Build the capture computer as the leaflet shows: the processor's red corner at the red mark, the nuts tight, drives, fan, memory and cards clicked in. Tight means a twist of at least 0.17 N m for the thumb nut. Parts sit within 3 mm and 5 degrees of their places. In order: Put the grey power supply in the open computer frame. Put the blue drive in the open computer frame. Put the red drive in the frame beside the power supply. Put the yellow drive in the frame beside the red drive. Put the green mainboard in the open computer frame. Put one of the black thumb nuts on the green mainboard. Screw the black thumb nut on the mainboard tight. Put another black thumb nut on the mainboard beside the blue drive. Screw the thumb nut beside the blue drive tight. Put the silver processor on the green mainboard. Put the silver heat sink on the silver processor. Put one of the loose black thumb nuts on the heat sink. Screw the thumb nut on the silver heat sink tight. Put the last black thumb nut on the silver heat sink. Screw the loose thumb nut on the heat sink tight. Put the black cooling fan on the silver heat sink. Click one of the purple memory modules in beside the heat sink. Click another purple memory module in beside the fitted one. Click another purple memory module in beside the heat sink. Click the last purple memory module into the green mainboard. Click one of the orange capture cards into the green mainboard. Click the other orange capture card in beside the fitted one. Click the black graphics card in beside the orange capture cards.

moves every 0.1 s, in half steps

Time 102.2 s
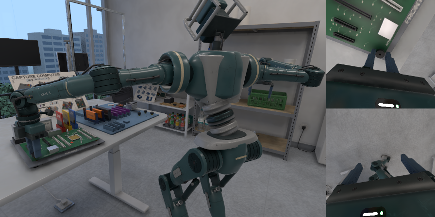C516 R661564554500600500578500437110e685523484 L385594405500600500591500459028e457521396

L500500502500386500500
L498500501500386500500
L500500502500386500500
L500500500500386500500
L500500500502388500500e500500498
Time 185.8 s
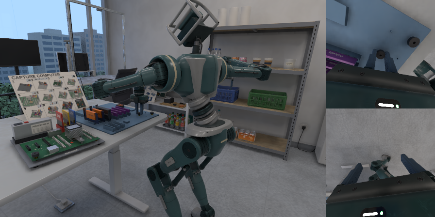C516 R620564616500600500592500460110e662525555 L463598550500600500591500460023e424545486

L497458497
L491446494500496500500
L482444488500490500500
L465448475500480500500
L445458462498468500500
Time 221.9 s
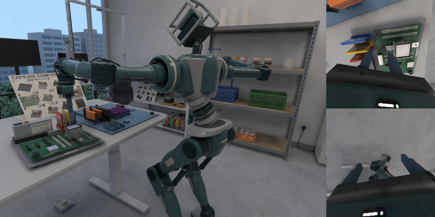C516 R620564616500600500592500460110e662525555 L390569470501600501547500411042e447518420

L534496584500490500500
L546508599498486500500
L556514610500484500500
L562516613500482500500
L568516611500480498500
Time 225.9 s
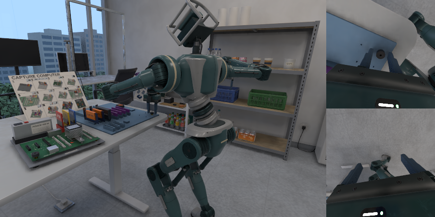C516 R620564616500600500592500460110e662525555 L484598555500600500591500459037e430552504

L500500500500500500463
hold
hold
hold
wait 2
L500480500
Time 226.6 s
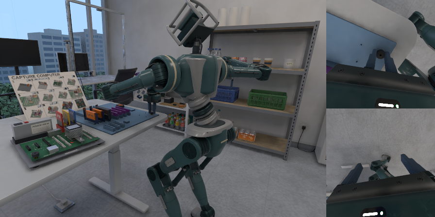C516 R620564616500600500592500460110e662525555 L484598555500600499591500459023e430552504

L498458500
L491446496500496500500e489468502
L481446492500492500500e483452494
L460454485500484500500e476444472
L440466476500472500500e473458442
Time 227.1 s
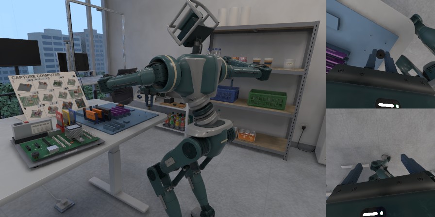C516 R620564616500600500592500460110e662525555 L477584553499600500595501468023e426541502

L418472462500456500500
L403476450498442500500
L394478442498430500500
L398478437500424500500
L405478432500420502500
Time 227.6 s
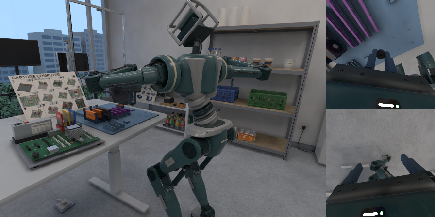C516 R620564616500600500592500460110e662525555 L450577537500600500595500530023e422535472

L413478432498418501500
L421480432498418500500
L426484429500418500500
L433488425500420500500
L438492422500418500500
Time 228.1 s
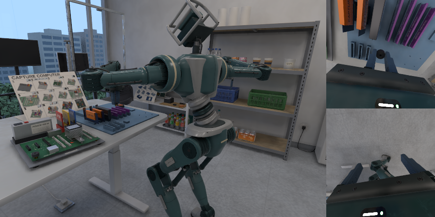C516 R620564616500600500592500460110e662525555 L430573518501600500547500589023e428528445

L445496421500418500500
L449496418498418500500
L457496414498420500500
L460496408500418502500
L465496405500418502500
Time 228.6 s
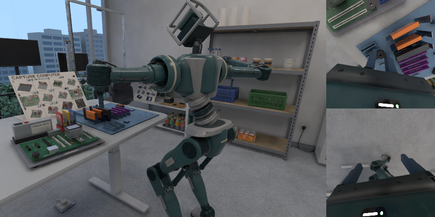C516 R620564616500600500592500460110e662525555 L417572494500600500470500595023e442520425

L471498405500420500500e565476443
L475496397500420500500
L480496393500420500500
L488496386498420500500
L493496381498422500500
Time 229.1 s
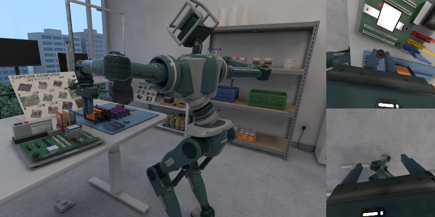C516 R620564616500600500592500460110e662525555 L412571464500600500412500547023e462512411

L498496387500432500500e575480470
L502498394500444500500e567488477
L504508415500458500500e551494483
L504520437498472500500
L503536460498484501500
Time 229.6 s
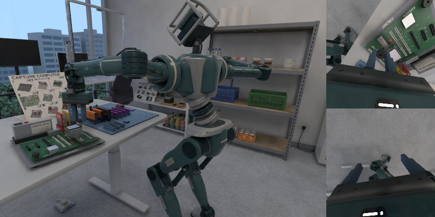C516 R620564616500600500592500460110e662525555 L413573441500600500400500507023e478508405

L504548474500492502500
L501548486500496500500
L499540494500498500500
L500524498
hold
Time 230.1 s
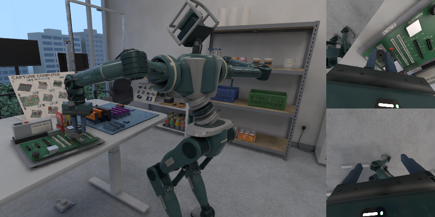C516 R620564616500600500592500460110e662525555 L413584437500600500400500503023e478509405

hold
hold
L500500500
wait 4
L500502500
L500506498
L500508498500498498500
L500510500
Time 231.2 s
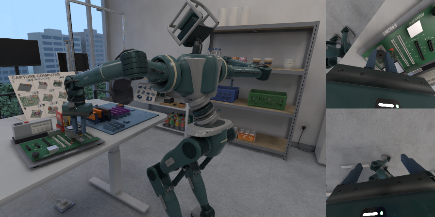C516 R620564616500600500592500460110e662525555 L413585437500600500400500502023e478509405

L500510500
L498510500
L500510500
L500508500
L500506500
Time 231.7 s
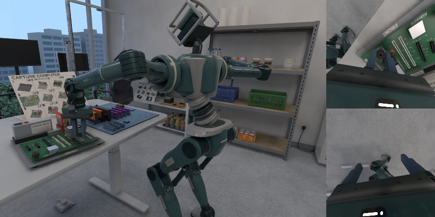C516 R620564616500600500592500460110e662525555 L413588437500600500400500502023e477509405

L500506500
L500508500
L500508500
L500506500
L500506500
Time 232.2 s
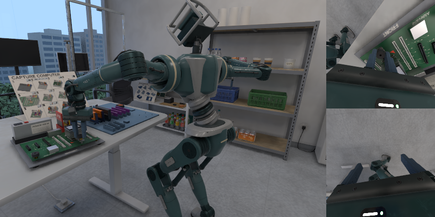C516 R620564616500600500592500460110e662525555 L413589437500600500400500502023e476510406

hold
hold
L500506500500546500500e500512498
L500506500500592500500
L500506498500610500500
L500506498500612500500
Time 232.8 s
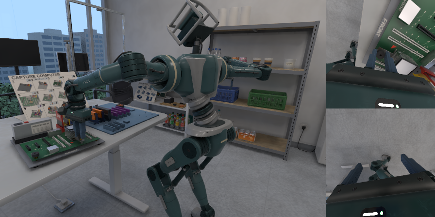C516 R620564616500600500592500460110e662525555 L413589437500600500416500554023e476511405

L500506498500610500500e505508497
L500506498500612500500
L500506498500612500500
L500504498500612500500e505506497
L500504498500610500500
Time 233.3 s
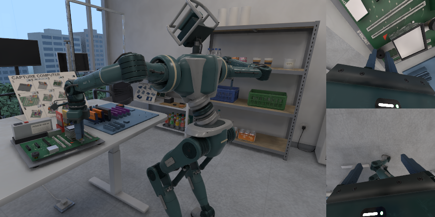C516 R620564616500600500592500460110e662525555 L413589437500600500504500600023e477512405

L500506498500610500500
L500504498500612500500
L501504496500612500500e502506499
L501504496500610502500
L501504496500610502500
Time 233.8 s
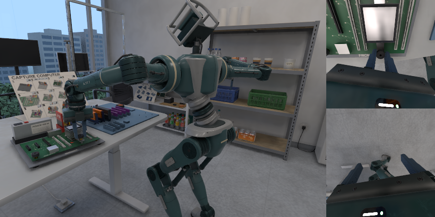C516 R620564616500600500592500460110e662525555 L413589438500600501588499547023e477513405

L501504496498610501500e502506499
L501504496498612501500
L499504496500610500500
L499504496500610500500e502504499
L499504496500610502500
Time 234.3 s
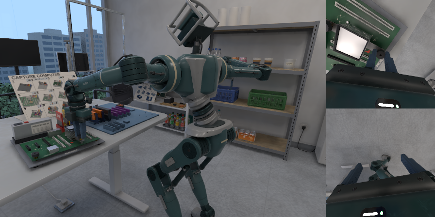C516 R620564616500600500592500460110e662525555 L413590438501600501586500448023e477514405

L499504496500610502500
L499504496500610502500e502504499
L499504496500610502500
L499504498500610502500
L499504498500604502500e500504500
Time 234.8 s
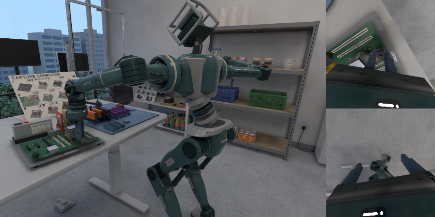C516 R620564616500600500592500460110e662525555 L413590438501600500510500400023e477514405

L499504498500566500500
L499504498500524500500
hold
hold
L500500500
hold
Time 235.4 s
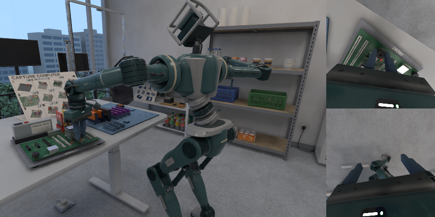C516 R620564616500600500592500460110e662525555 L413590437501600500470500404023e477514405

hold
hold
L498502500500454500510
L499504498500408500505
L499504498500390500500e500500500
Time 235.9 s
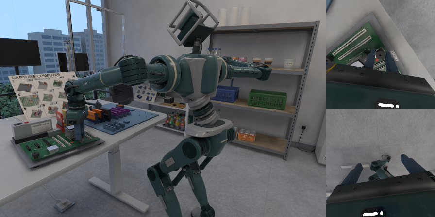C516 R620564616500600500592500460110e662525555 L413590437501600500514500401028e477514405

L500502500500390500500
L500500500500388500500
L500500500500390500500e500500500
L500500500500390500500
L500500500500390500500
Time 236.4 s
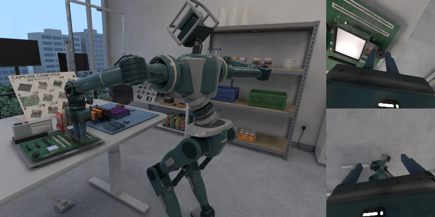C516 R620564616500600500592500460110e662525555 L413590437500600500588500453028e477513405

L500500500500390498500e500498500
L500500500500388498500
L500500500500388500500e500500500
L500500500500390500500
L500500500500388500500
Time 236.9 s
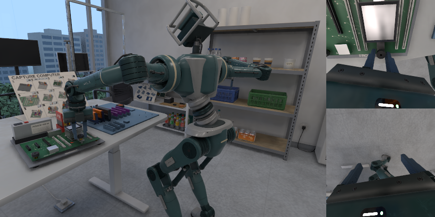C516 R620564616500600500592500460110e662525555 L413590437500600500578500562028e477513405

L500500500500390498500e500498500
L500500502500390498500
L500500500500390500500e500500500
L500500500500390500500
L500500500500390500500
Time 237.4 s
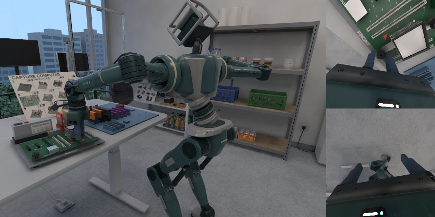C516 R620564616500600500592500460110e662525555 L413590437500600500485500599028e477512405

L500500500500390500500e500498500
L500500500500390500500
L500500500500390500500
L500500500500390500500e500498500
L500500500500390500500
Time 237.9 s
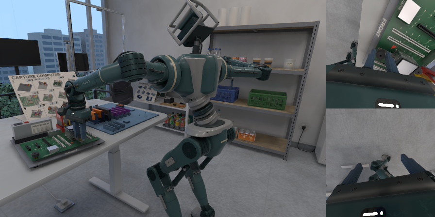C516 R620564616500600500592500460110e662525555 L413590437500600500407500537028e476511405

L500500500500390500500
L500500500500390500500e500498500
L500500500500390500500
L500500500500388500500
L500500500500398500500
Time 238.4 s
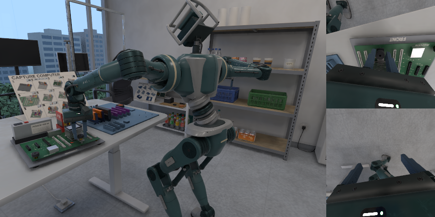C516 R620564616500600500592500460110e662525555 L413590437500600500421500438028e476509406

L500500500500436500500
L500500500500478500500e502506499
hold
hold
L500500500500548500472
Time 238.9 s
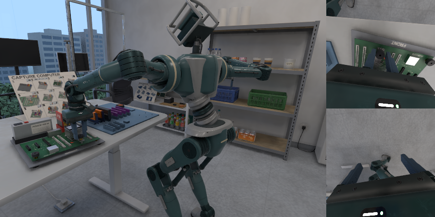C516 R620564616500600500592500460110e662525555 L413590437500600500431500428028e476509406

L500502500500594500500
L500502500500608500500e502504499
L500500498500610500500
L500500498500612500500e505506497
L500500498500610500500
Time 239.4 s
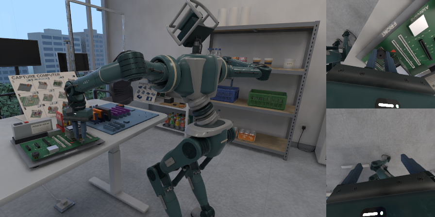C516 R620564616500600500592500460110e662525555 L413590437501600500402501522022e476510406

L500500498500612500500
L500500498500610500500e505506497
L500500498502610500500
L500500498502610500500
L500500498500610502500e505506497
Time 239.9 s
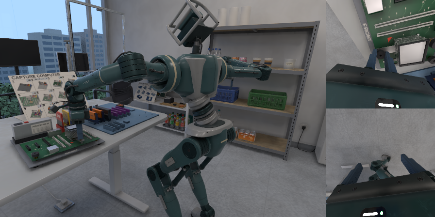C516 R620564616500600500592500460110e662525555 L413590437501600500471500596022e476511405

L500500498500610502500
L500500498500610500500
L500500498500610500500e502506499
L500500498500610500500
L500500498500610500500
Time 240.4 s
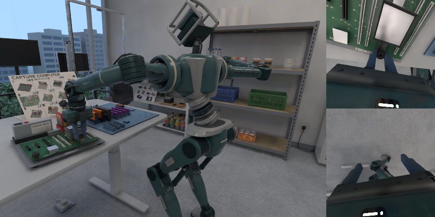C516 R620564616500600500592500460110e662525555 L413590438500600500568500573022e477512405

L501500496500610500500e502508499
L501500496500610500500
L501500496500610500500
L501500496500610500500
L499500496500608500500e502506499
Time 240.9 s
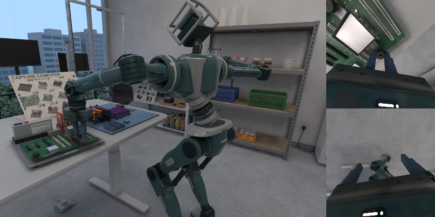C516 R620564616500600500592500460110e662525555 L413590438501600500597499478022e477513405

L499500496500608500500
L499500496500610502500
L499500496500610502500e507504497
L499500498500610500500
L499500498502612500500
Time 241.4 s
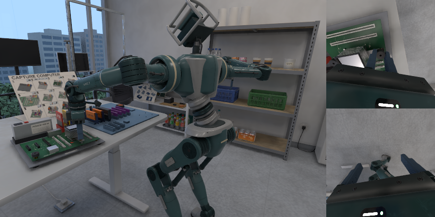C516 R620564616500600500592500460110e662525555 L413590438501600500529500404022e477514405

L499500498502612500500e502504499
L499500498500602502500
L499500498500564502500
hold
hold
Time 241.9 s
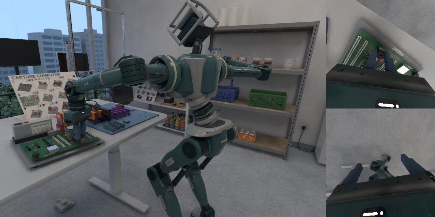C516 R620564616500600500592500460110e662525555 L413590437501600500470500405022e477514405

L499500498500500500500
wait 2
L499500498500452500510
L499500498500406500506e502504499
L499500498500390500500
L500500500500388500500
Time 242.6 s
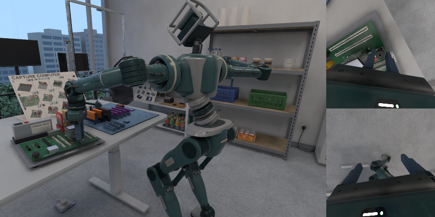C516 R620564616500600500592500460110e662525555 L413590437501600500514500401028e477514405

L500500500500390500500e498498501
L500500502500388500500
L500500500500390500500
L500500500500390500500e500500500
L500500500500390500500
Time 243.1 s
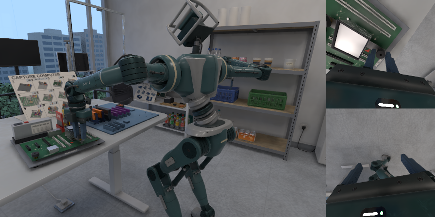C516 R620564616500600500592500460110e662525555 L413590437500600500596500472028e477513405

L500500500500388500500
L500500500500390500500e498498501
L500500500500392500500
L500500500500390498500e500500500
L500500500500390498500
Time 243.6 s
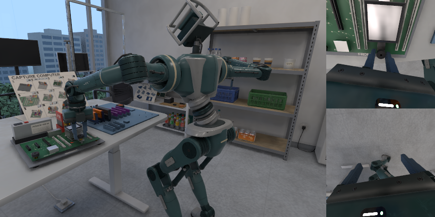C516 R620564616500600500592500460110e662525555 L413590437500600500572500569028e477512405

L500500502500388500500
L500500500500390500500e500498500
L500500500500390500500
L500500500500390500500
L502500500500390500500e500500500
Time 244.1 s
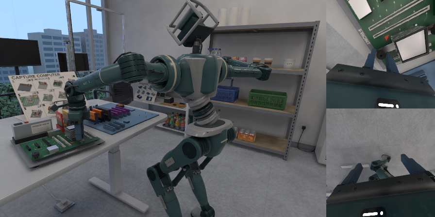C516 R620564616500600500592500460110e662525555 L413590437500600500486500599028e476511405

L500500500500388500500
L500500500502388500500
L500500500500390500500e500500500
L500500500500390500500
L500500500500390500500
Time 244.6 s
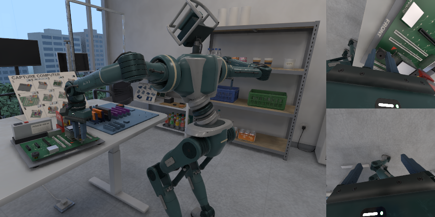C516 R620564616500600500592500460110e662525555 L413590437500600500404500527028e476511405

L500500500500388500500
L500500500500392500500e500498500
L500500500500392500500
L500500500500396500500
L500500500500434500500
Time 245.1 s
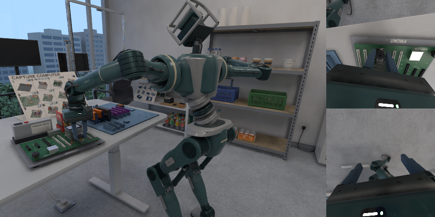C516 R620564616500600500592500460110e662525555 L413590437500600500427500432028e476509406

hold
hold
hold
L500500500500546500472e502508499
L500500500500592500500
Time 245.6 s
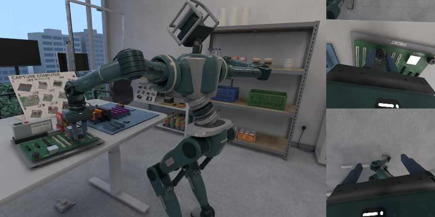C516 R620564616500600500592500460110e662525555 L413590437500600500425500434025e476509406

L500500500500610500500
L498500500500610500500e500506498
L500500500500610500500
L500500500500610500500
L500500500500610500500e505508497
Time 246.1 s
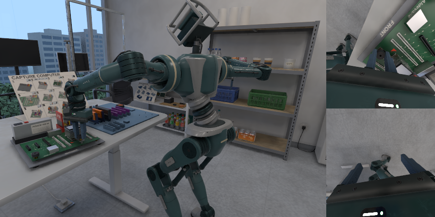C516 R620564616500600500592500460110e662525555 L413590437501600500405501532022e476510406

L500500500502612500500
L500500500502610500500
L500500498500610500500
L500500498500612500500e505506497
L500500498500610500500
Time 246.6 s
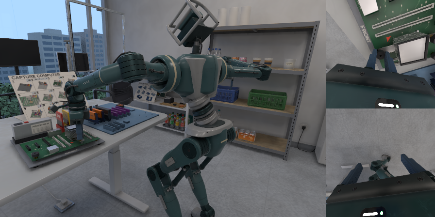C516 R620564616500600500592500460110e662525555 L413590437501600500481500598022e476512405

L500500498500610500500
L500500498502610500500e502506499
L500500498502610500500
L501500496500610500500
L501500496500610500500e502508499
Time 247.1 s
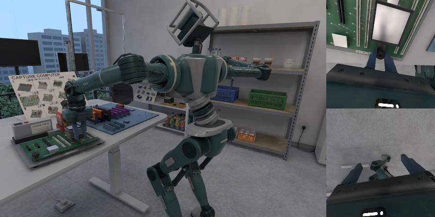C516 R620564616500600500592500460110e662525555 L413590438501600500575499566022e476512405

L501500496500612502500
L501500496500610502500
L501500496500608500500
L499500496500610502500e500506500
L499500496500612502500
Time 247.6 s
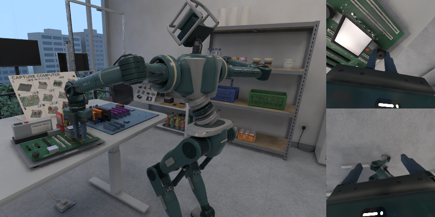C516 R620564616500600500592500460110e662525555 L413590438501600500595499468022e477513405

L499500496500610502500
L499500496500610502500e504504499
L499500496500608502500
L499500496500610502500
L499500498500610502500e502506499
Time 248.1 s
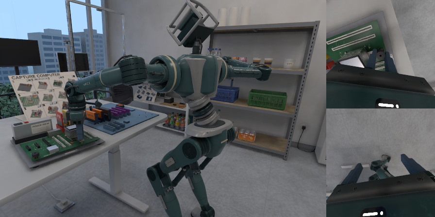C516 R620564616500600500592500460110e662525555 L413591438501600500530500405022e477514405

L499500498501604502500
L499500498501564502500
L499500498500522500500
L499500498500502500500
hold
L500500500500500500500
hold
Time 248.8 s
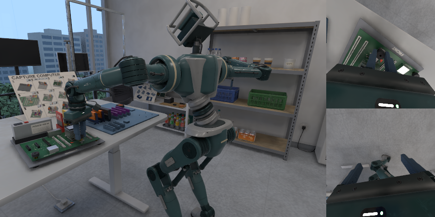C516 R620564616500600500592500460110e662525555 L413591437500600500470500405022e477514405

hold
hold
L498500500500452500510
L498500500500406500506
L500500500500390500500e500500500
L500500500500390500500
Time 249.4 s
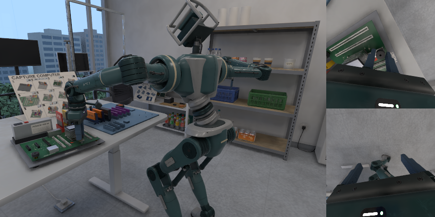C516 R620564616500600500592500460110e662525555 L413591437500600500524500403028e477514405

L500500500500388500500
L500500500500390500500e500500500
L500500500500390500500
L500500500500388500500
L500500500500390498500e500498500
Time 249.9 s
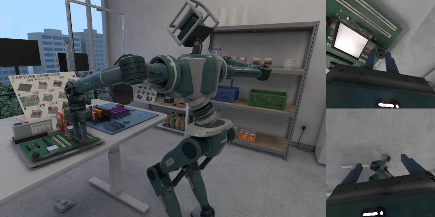C516 R620564616500600500592500460110e662525555 L413591437500600500596500474028e477513405

L500500500500392498500
L500500500500390500500
L500500500500390500500e500498500
L500500500500388500500
L500500500500390500500
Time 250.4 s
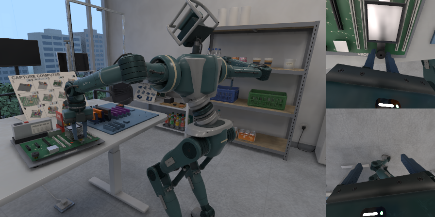C516 R620564616500600500592500460110e662525555 L413590437500600500571500570028e477512405

L502500500500390500500e498500501
L500500500500390500500
L500500500500390500500
L500500500500390498500e500498500
L500500500502390500500
